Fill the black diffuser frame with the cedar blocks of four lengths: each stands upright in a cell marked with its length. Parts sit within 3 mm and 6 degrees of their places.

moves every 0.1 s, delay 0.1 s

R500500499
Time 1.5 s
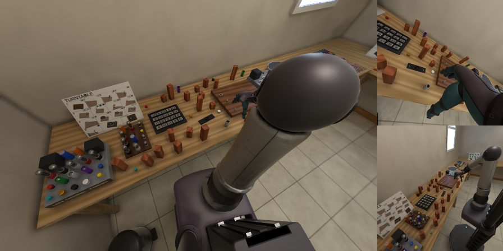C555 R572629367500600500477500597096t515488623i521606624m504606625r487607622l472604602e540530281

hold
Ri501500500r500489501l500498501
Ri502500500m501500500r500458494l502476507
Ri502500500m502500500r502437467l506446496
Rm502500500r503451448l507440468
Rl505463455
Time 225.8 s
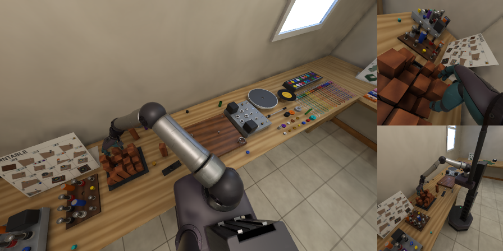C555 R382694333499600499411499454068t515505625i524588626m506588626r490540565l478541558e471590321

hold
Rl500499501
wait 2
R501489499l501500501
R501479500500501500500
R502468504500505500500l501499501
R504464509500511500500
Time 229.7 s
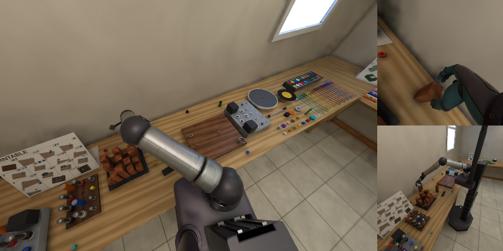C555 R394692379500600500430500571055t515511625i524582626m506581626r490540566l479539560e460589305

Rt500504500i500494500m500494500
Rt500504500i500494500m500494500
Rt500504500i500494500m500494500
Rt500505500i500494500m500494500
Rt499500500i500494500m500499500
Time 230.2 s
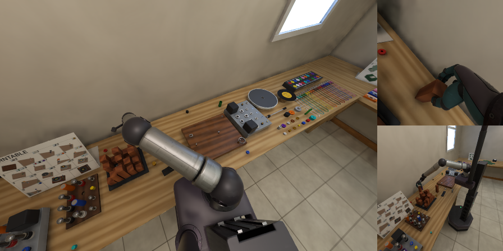C555 R393697379500600500430500571039t515517625i524572626m506571626r490540566l479539560e459592306

Ri500493499
Rt500508499i499496499m500495498l500500499
Rt502518497i499495498m500492497r500500497l500500498
Rt503523495i498493498m499490497l501500497
Ri499491498r500500497
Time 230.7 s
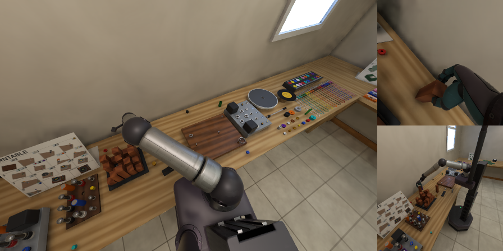C555 R393697379500600500430500571036t515518625i524568626m507568625r490540565l479539559e459592306

Ri499490498m499489497r500500497l501500497
Rm500489496r500500497
R501498499t501520496i499489497r500500497l500500498
R501490499r500500497l500500498
R501479499
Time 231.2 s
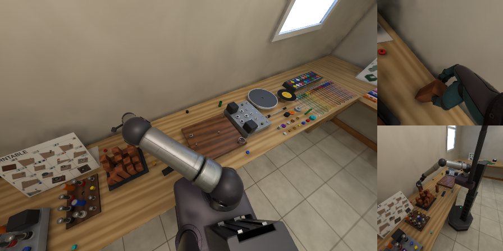C555 R393697379500600500430500571035t516519624i524569626m506568626r491540560l479539555e459592306

R501463498500502500500r499501498l500501498e499482485
R501449496500503500500e499475478
R500439493500504500500e499471472
R499433489500505500500i498490498r500501499l500501499
R497432483500506500500
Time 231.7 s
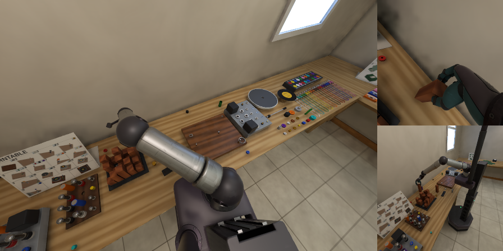C555 R393683378500600500432500573035t516518625i524568625m506568625r490541557l479540552e460584300

R495434476500506500500
R493438467500506500500t500521495i499490497r500501499l500501499
R491445459500506500500
R489455450500507500500
R487466443500507500500
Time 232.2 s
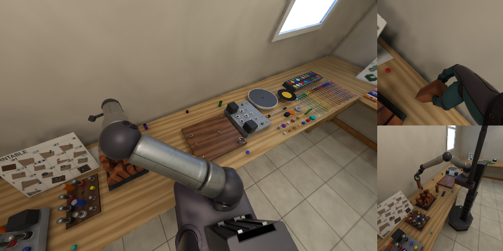C555 R391658369500600500438500578035t515518624i524568626m506568625r490542556l478541551e461571284

R485477437501507499500e496499440
R484487434501506500500e496504440
R484494432501506500500e496510441
R484497432500506500500e498512444
R485500433500506500500e500515447
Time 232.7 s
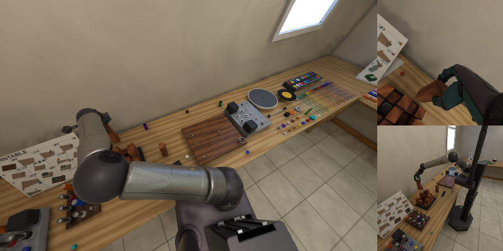C555 R384649345500600501445499584035t515518624i524568625m506568625r490542556l478542551e460570261

R485502436500505500500
R488505446500504500500
R491508459
R495507476
hold
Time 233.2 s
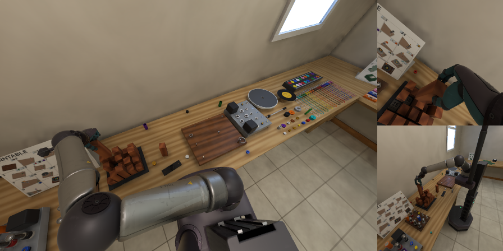C555 R379651322500600501451499587035t515518624i524568625m506568625r490542556l478542551e461575244

hold
hold
hold
R501505500500502500500
R501513500500503500500t502521496r500501500
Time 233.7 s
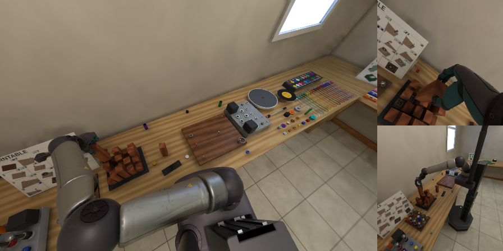C555 R378652319500600500451499587035t515518624i524568625m506568625r490542556l478542551e461576242

R501527500
R500540500
R501550500
R501555500
R502557500e486535501
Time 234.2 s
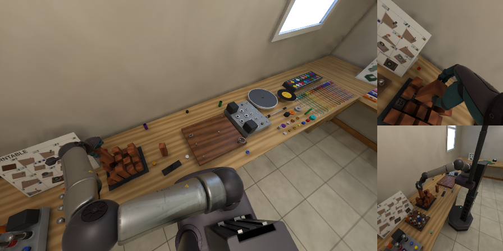C555 R377663319500600501453500588035t515518625i524568625m506568625r490543556l478542551e458582242

R502556499
R502549500
R502539500
R502524500
hold
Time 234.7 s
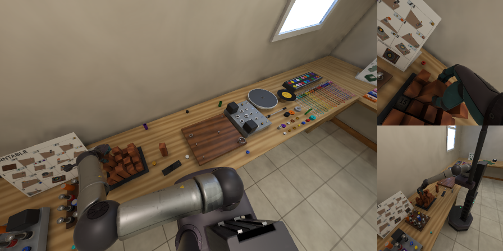C555 R378686319500600501453500588035t515518625i524568625m506568625r490543556l478542551e453594243

hold
hold
hold
R500506500
R500512500
R501517500
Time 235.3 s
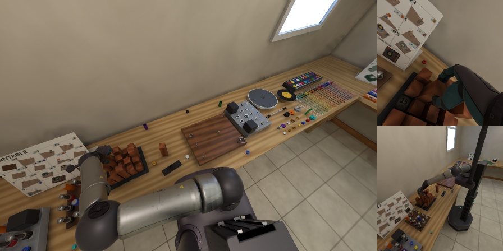C555 R378688319500600501453499588035t515518625i524568625m506568625r490543556l478542551e453596243

R501517500
R502512500
hold
hold
hold
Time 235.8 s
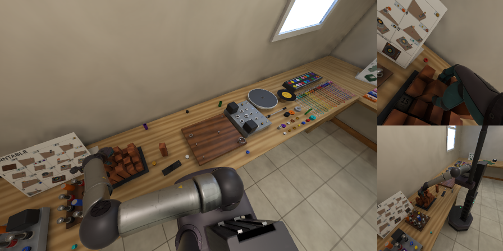C555 R377694319500600501453499588035t515518625i524568625m506568625r490543556l478542551e452600244

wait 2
R501500500500501499500t501511498i500495499m500495498
R501499500t500500501i500500501m500499500
Rt500498500i500502500m500502500
R501499499500500500500t500496500i500504500m500504500
Rt500491499i500513499m500513500r500499502l500499501
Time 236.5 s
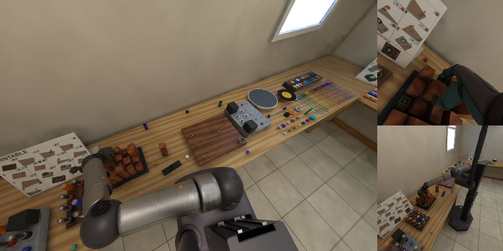C555 R377694319501600500454500589039t515516625i524570626m507570626r490543556l478542551e451601244

Rt500487499i500518499m500519499r500500504l501497503
Rt500492500i500514500m500514500r500499503l501498505
Rt500497500r500498506
R501497500r500498505l500500502
R501489500t500501500r500499505l500500502
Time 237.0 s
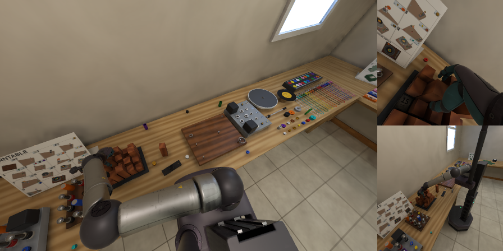C555 R377694319501600500454500589068t515505624i524588626m507588626r490541562l479539556e451601243

R502478500500499500500r500500502
R503461500500495500500r500500502l500500502
R507449502500490500500
R523453507499483500500l500500502
R541466513499479500500
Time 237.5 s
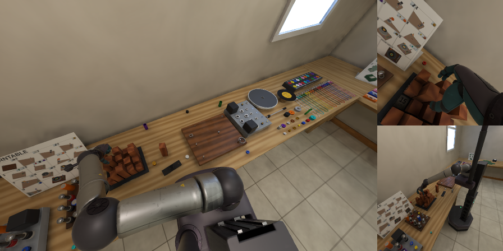C555 R378684319501600500450500587067t515506624i524588626m507588626r490540566l478539558e454592244

R554482517499477500500
R559493517500476500500
R557499515500475500500
R554501513500476500500
R550501512500476501500
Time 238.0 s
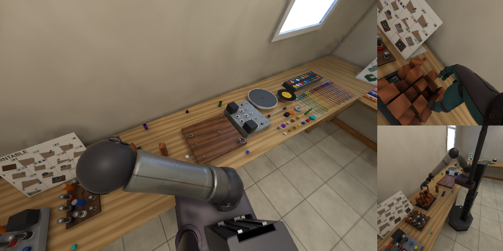C555 R399677326501600499425501566067t515506624i524588626m507588626r490540566l478539559e465562267

R548502511500477501500
R548502512500477501500
R549503513500476501500
R552504514500475501500
R554505515499475501500
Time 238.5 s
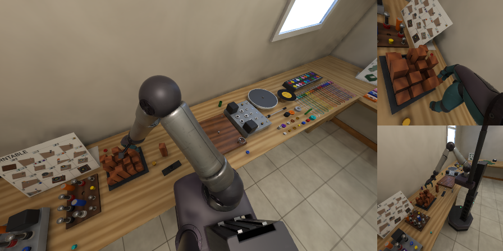C555 R416679331501600500409501541067t515506624i524588626m507588626r490540566l478539559e487552305

R556507516499475501500
R558508517499475501500
R561509518499475501500
R564510519499476501500
R560511519500478501500
